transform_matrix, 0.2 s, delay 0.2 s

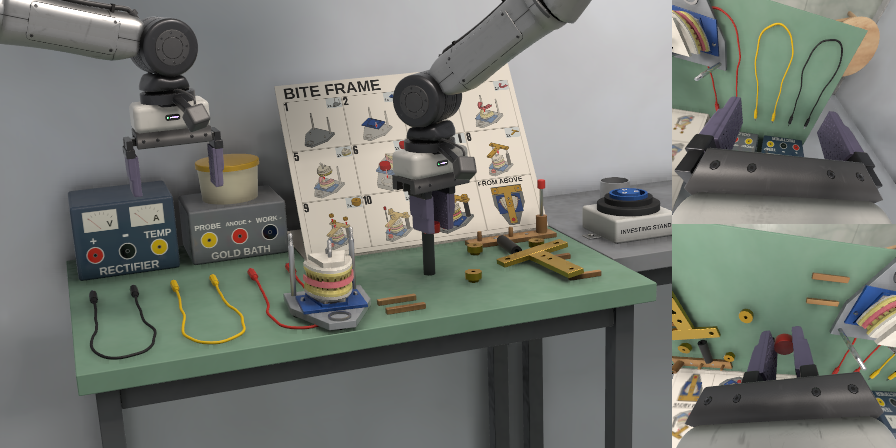R -30 -156 955, 0 0 -100, -25 97 0, 22. L -7 190 1053, 0 0 -100, 0 100 0, 94. Base. Camera -1326 369 1337, 93 -27 -26, -30 -95 -6
right matrix: -0.967 -0.254 0.004 -0.030 -0.254 0.967 -0.004 -0.156 -0.003 -0.005 -1.000 0.955; gripper: 0.022
left matrix: -1.000 0.000 0.000 -0.007 0.000 1.000 0.001 0.190 0.000 0.001 -1.000 1.053; gripper: 0.094
base: 0.000 0.000 0.000

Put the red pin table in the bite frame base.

right matrix: -0.995 -0.101 0.005 -0.071 -0.101 0.995 0.006 -0.064 -0.005 0.006 -1.000 0.971; gripper: 0.012
left matrix: -1.000 0.000 0.000 -0.007 0.000 1.000 0.000 0.190 0.000 0.000 -1.000 1.054
